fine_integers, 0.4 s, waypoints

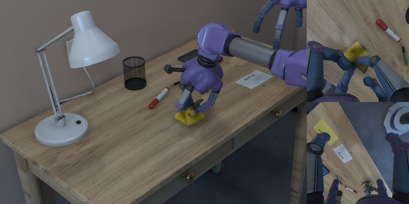R 708 -204 211, 0 0 -100, -19 98 0, 195, tips 0 -110 179, 109 0 179, 0 109 179, -109 0 179. L 830 142 60, 31 -3 -95, 95 9 31, 4, tips 0 7 177, 34 0 132, 1 -16 181, -34 0 132. Camera -47 1212 917, 60 -61 -52, -73 -68 -5
70849,-20368,21131,-3003,31269,-2,19540,0,-10956,17894,10936,-1,17900,-2,10936,17900,-10935,-1,17900,82990,14206,6019,19482,21150,2821,353,0,739,17707,3408,-34,13207,121,-1573,18063,-3434,-2,13210

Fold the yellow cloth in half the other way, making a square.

70855,-20376,21120,-2998,31273,1,19540,0,-10955,17894,10935,-1,17901,-2,10935,17900,-10935,-1,17900,83246,14219,6205,19480,21141,2832,0,0,324,17468,3418,-34,13198,87,-425,17442,-3424,2,13249
